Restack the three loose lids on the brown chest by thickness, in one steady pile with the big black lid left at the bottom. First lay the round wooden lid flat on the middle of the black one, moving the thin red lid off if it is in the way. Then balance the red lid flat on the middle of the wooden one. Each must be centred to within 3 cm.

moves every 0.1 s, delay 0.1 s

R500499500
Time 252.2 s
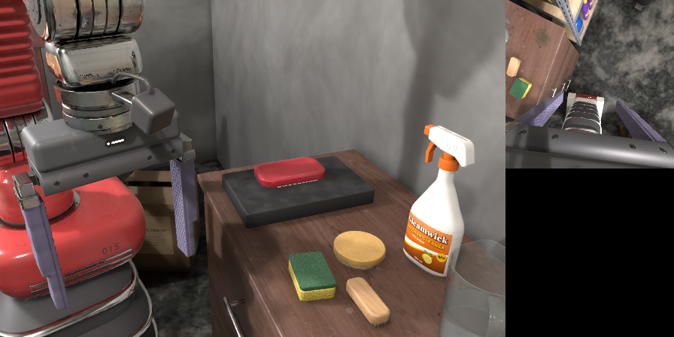C528 R469581344501600500419500442128

R502500507
R506503518
R511505530500498500500
R515507541500495500500
R518509548500492500500
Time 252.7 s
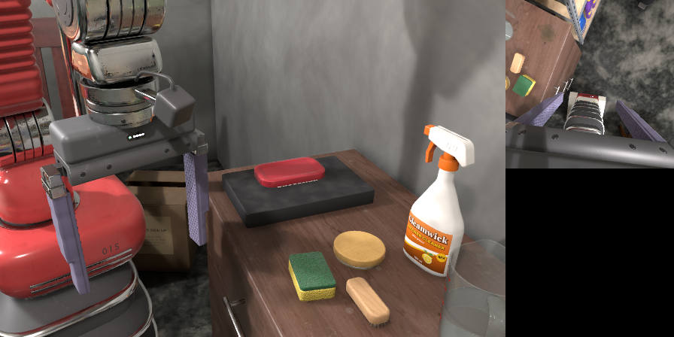C528 R473583353500600500420500440128

R518509550500490500500
R518509550500488500500
R518509551501487500500
R518510551501487500500
R519510550501487499500
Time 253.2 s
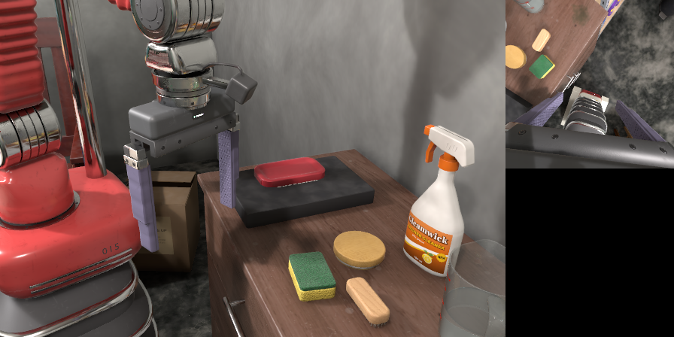C528 R482588378500600499432499426128

R519509551501486500500
R518509551501486500500
R518510550501487500500
R519510550501487499500
R519510551501486499500
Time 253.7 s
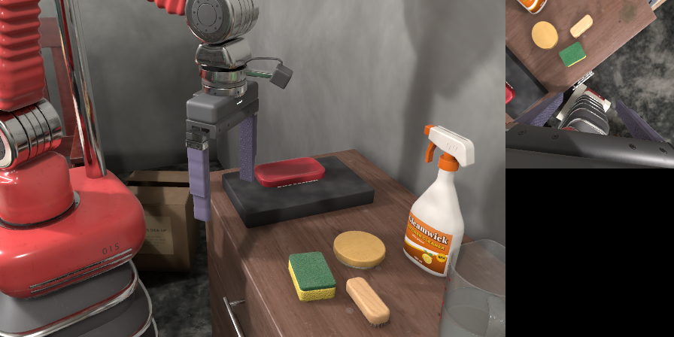C528 R493595408500600499456499410128

R519509551501486500500
R518510550501487500500
R518510550501487500500
R519510550501487500500
R520510550501486499500
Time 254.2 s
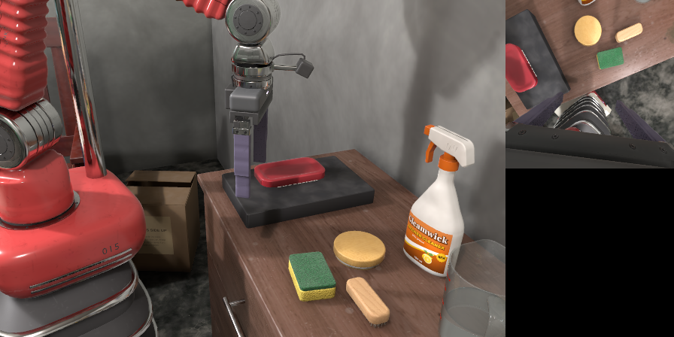C528 R503601436500600499480499402128

R519509551501486499500
R518510551500487500500
R519510550500487500500
R519510550501487500500
R519509550501486500500
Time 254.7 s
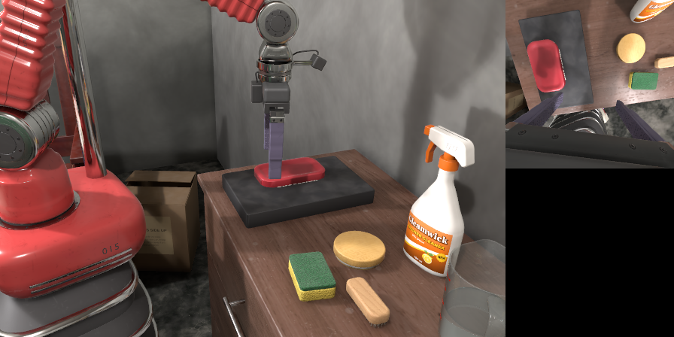C528 R513607464500600499506499400128

R519510550501486500500
R519511550501488499500
R519512550501489499500
R517515545501491500500
R515520538501494500500
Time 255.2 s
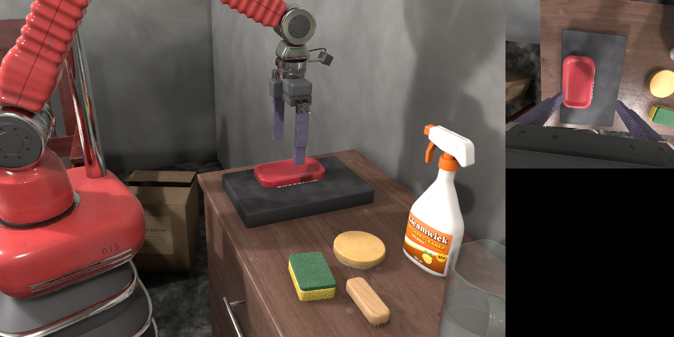C528 R524614491500600499529499404128

R510521526
R504519513
R501513503
R500506500
hold
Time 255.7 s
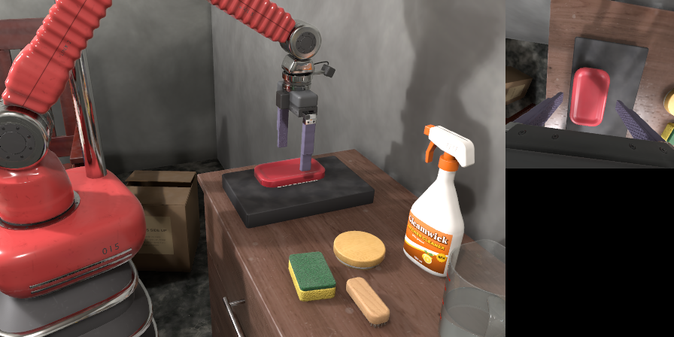C528 R527623501500600500532500405128

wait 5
R500498500
hold
hold
R500500500
R497507500500499500500
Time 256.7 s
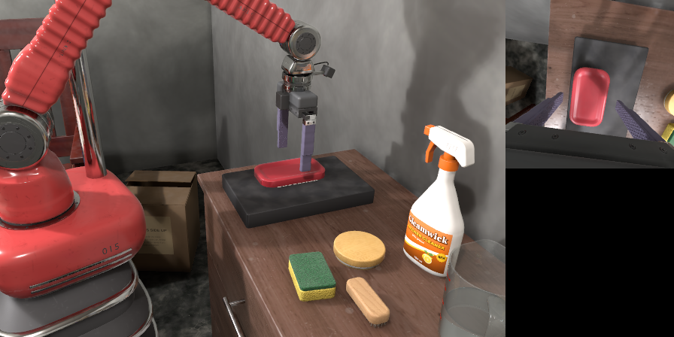C528 R527623501500600500532500405128

R495515499
R496517500
R498516500500500500467
R499512500
R500508500
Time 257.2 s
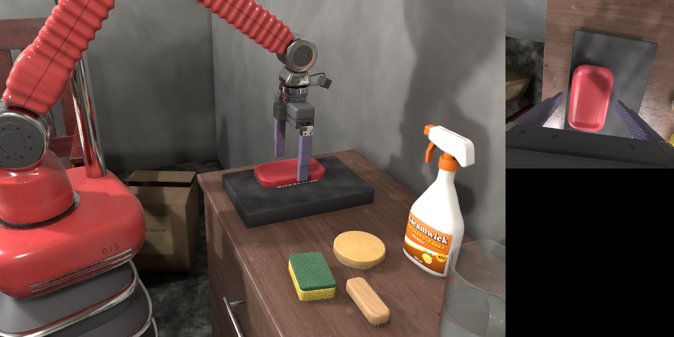C528 R526631500500600500533500406128

R499504500
R499501500
hold
hold
hold
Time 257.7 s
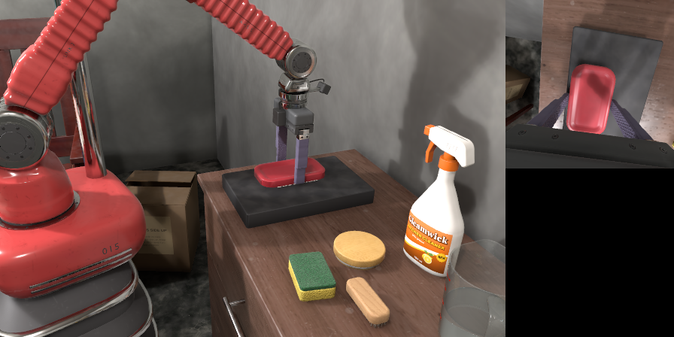C528 R525633500500600500533500406097

R500490498
R500481493500500500496
R499480478500499500500
R497485464500497500500
R496491455500495500500
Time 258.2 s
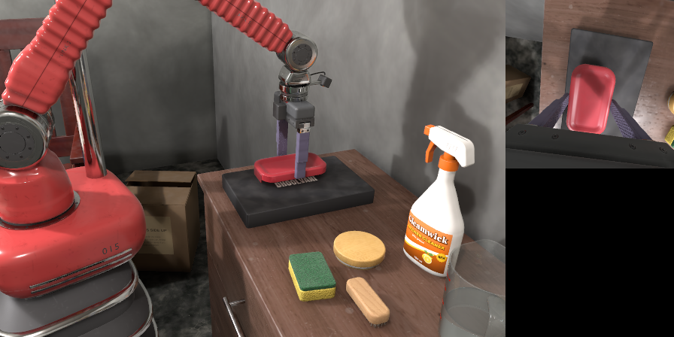C528 R525628496500600500534500406097

R497494452500493500500
R497497450499493500500
R497498450499493500500
R496500450499493500500
R496500451500494500500
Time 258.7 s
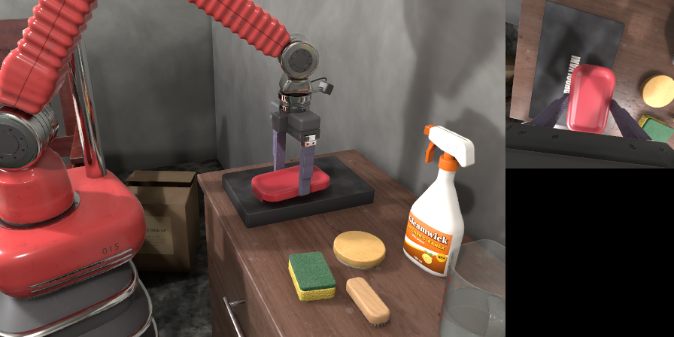C528 R524625470500600500545500411097

R497503452500494500500
R497508453499494500500
R497516463499495500500
R498522475499496500500
R499522488
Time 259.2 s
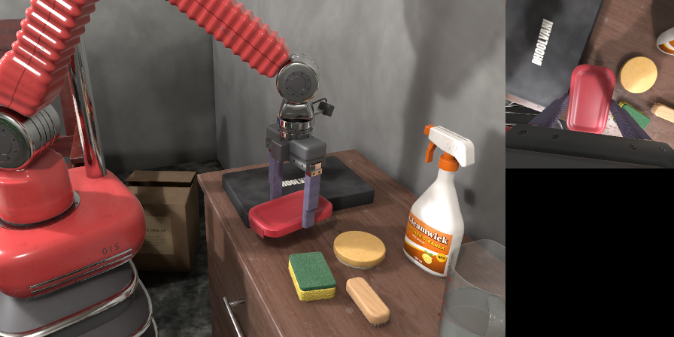C528 R522629445500600501555501416097

R500516497
R500509500
R500503500500500500500
hold
hold
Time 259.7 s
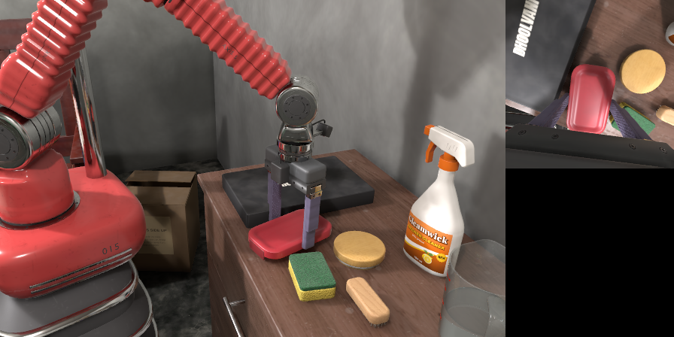C528 R522638441500600500556500417097

hold
R500503500
R501507500
R500508501
R500506501
R500505500
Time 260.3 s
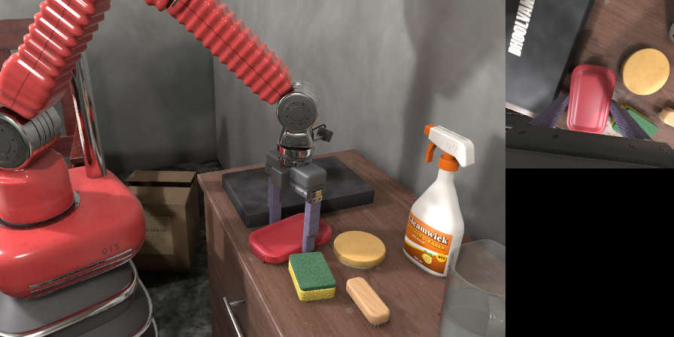C528 R522640441500600500556500417097

R500503500
R500501500
hold
hold
R500500500500500500519
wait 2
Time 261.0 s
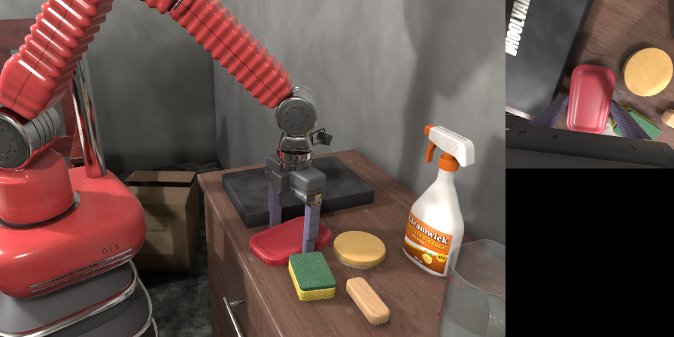C528 R522642441500600500556500417097

hold
hold
R499499501
hold
hold
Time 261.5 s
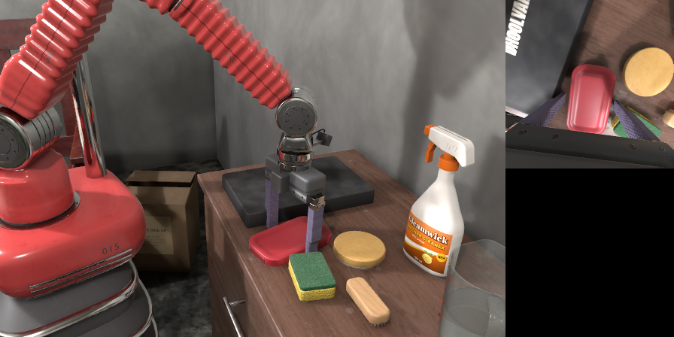C528 R522642442500600500556500417116

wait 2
R500489500
R501479500
R503470499500502500500
R507467497501504499512
R519471494501509498500
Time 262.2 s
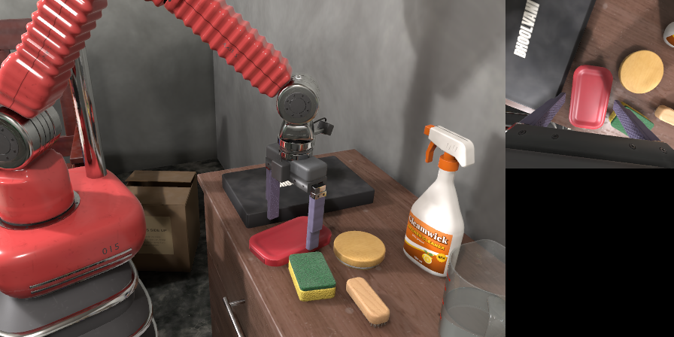C528 R523635442500600500555500417116

R529480491501514497500
R535489488501516497500
R538494487501516496500
R539498488501516496500
R538499488501515496500
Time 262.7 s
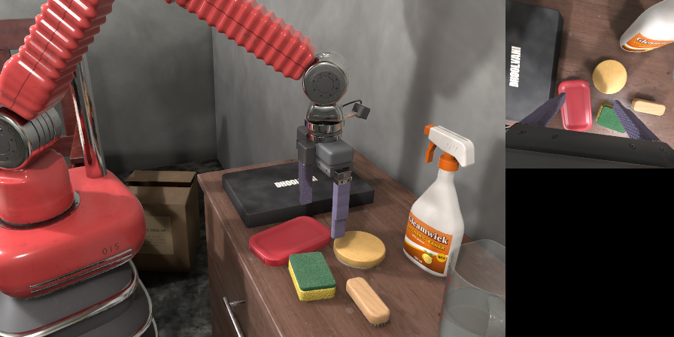C528 R538625436505600501533499406116

R536501488501511497500
R531503490501506498500
R519507494500503499500
R507510498
R501508500
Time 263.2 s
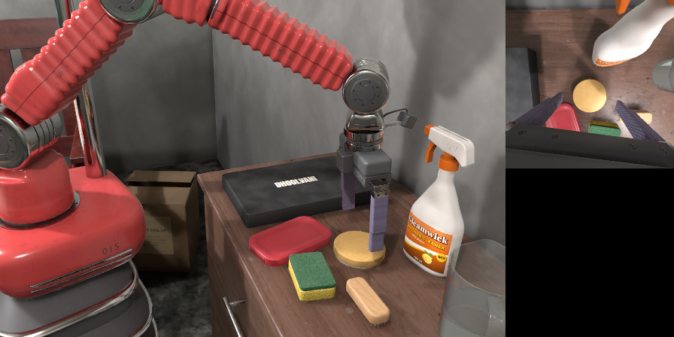C528 R555627431509600502516500401128

hold
hold
hold
hold
R500509501
R500519501
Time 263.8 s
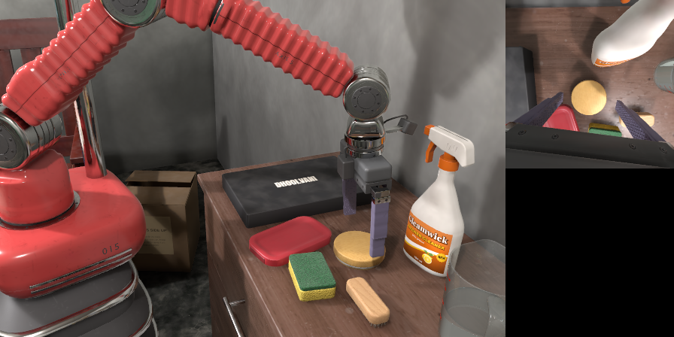C528 R555629431510600501516500401128

R499522501
R500519501500500500467
R500514501
R500509500
R500504500
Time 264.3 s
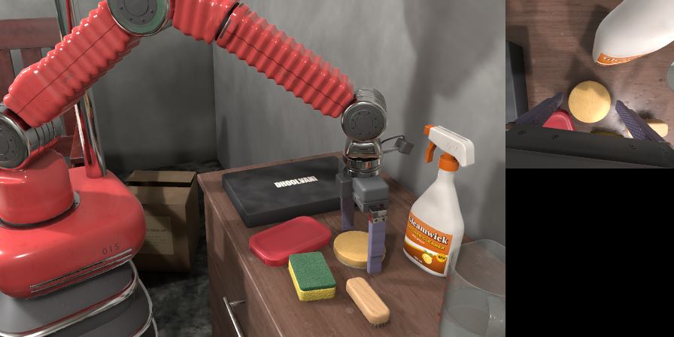C528 R555640431509600501516500401128

hold
hold
hold
hold
R499498500500500500495
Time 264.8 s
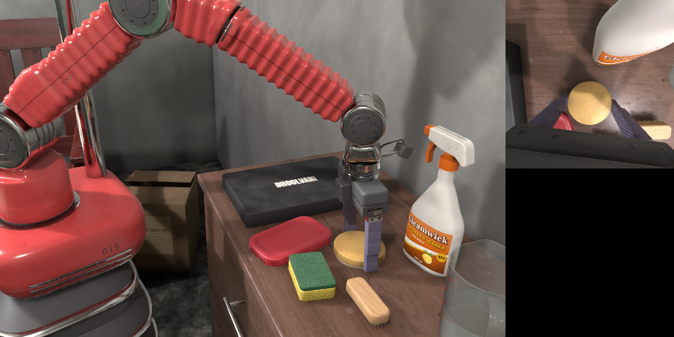C528 R555641431509600501516500401098

hold
hold
hold
R500488501
R499476502500499500500
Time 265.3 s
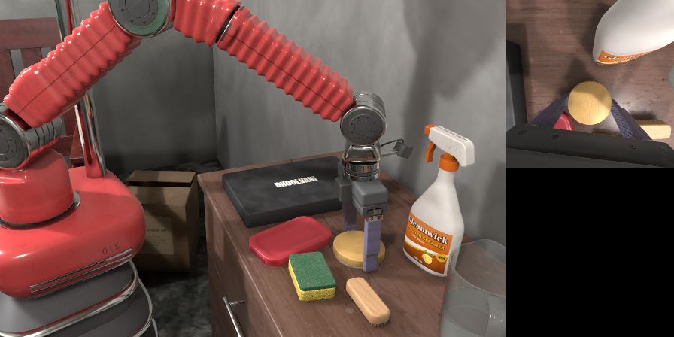C528 R555641431509600501516500401097

R495466511500497500500
R491464521500496500500
R485472534500494500500
R481483544500492500500
R478491549500491500500
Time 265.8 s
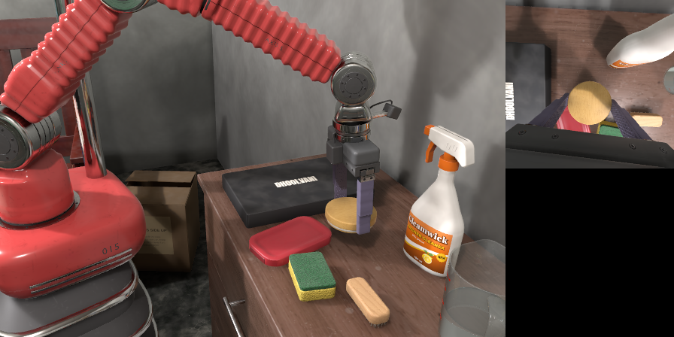C528 R550626442510599502524500403097

R477496550501491501500
R478499550501491501500
R478499550500491500500
R478499550500491500500
R478499549501491501500
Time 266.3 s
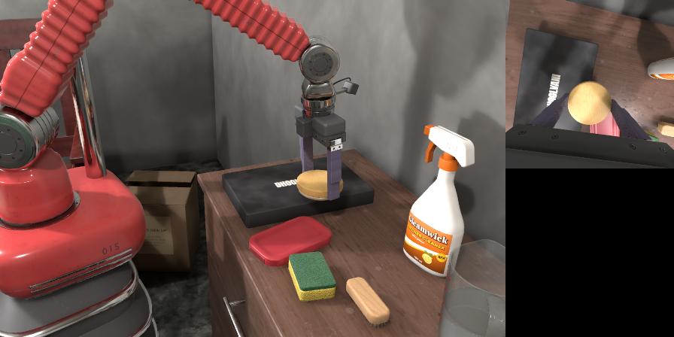C528 R539624467510599503538499408097

R479501545501493501500
R482502539501495500500
R488506528
R493507516
R497505507
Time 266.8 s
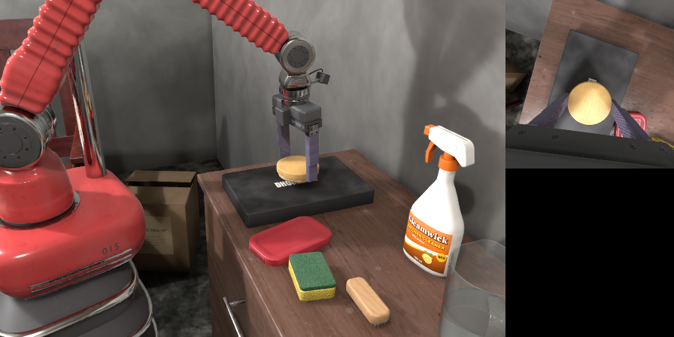C528 R529627490509600505548500413097

R499502502
hold
hold
hold
R500503500
R500508499
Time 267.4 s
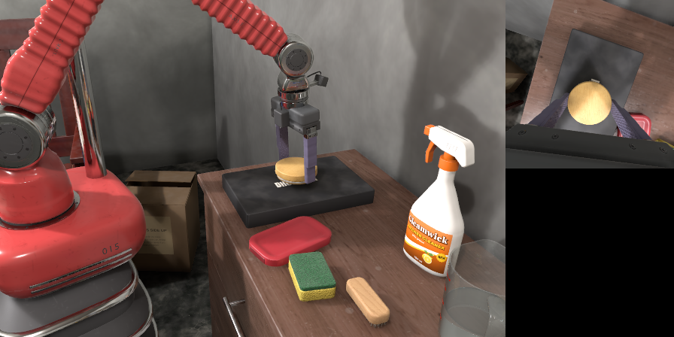C528 R529628491509599505548500412097

R500509499
R500507500
R500505500
R500503500
hold
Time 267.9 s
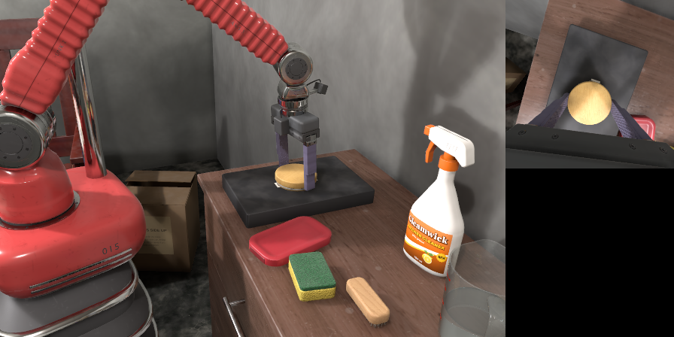C528 R529633491509600505548500412098

hold
hold
R499500500500499500527
hold
R500500500
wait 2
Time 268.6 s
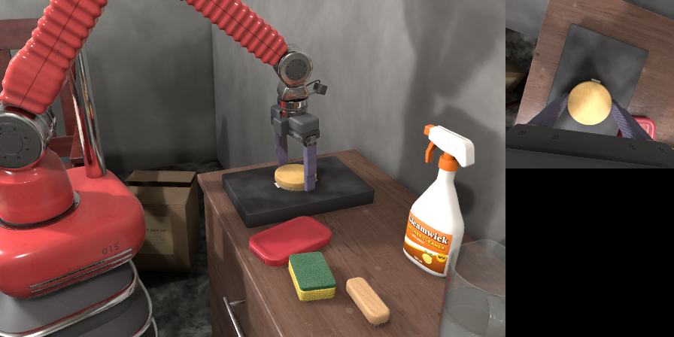C528 R529633491509600505549500413104

hold
hold
hold
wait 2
R500487500
R499476498
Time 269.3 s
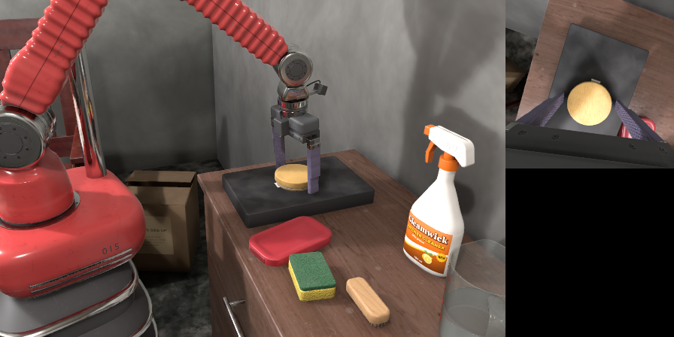C528 R529633491509600505549500413124

R498474489
R497478477499500501489
R495484462499499502500
R493491451499497503500
R492497446498497503500
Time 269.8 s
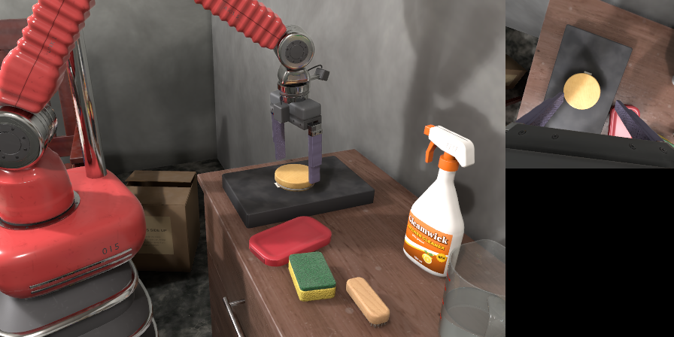C528 R528622483508600504549500413124

R492499446497498503500
R492501446497497503500
R492505447498497503500
R494513455498498503500
R495519465498498502500
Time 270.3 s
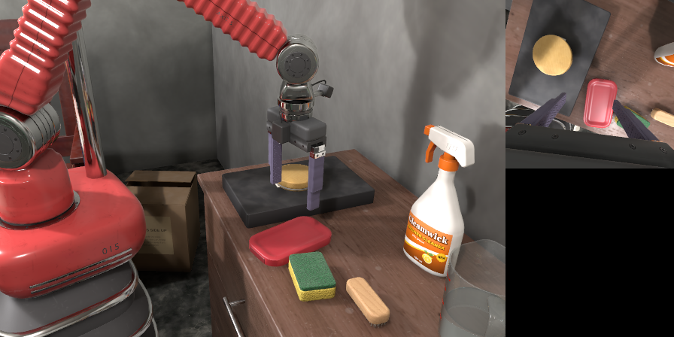C528 R523622451502600502555501416113

R497520480
R499518493
R500511500
hold
R500499500
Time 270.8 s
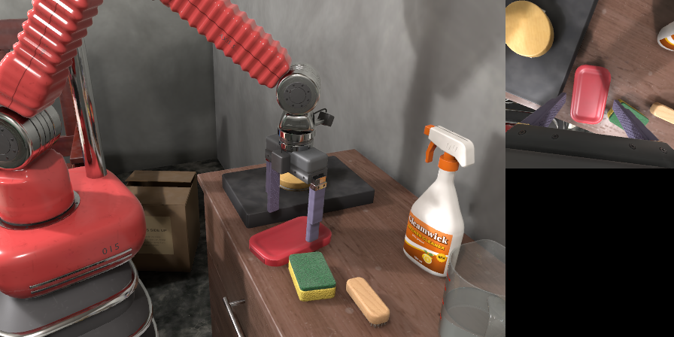C528 R522632441500600500556500417113

R500499500
hold
hold
R500508500
R500516500
R500519500
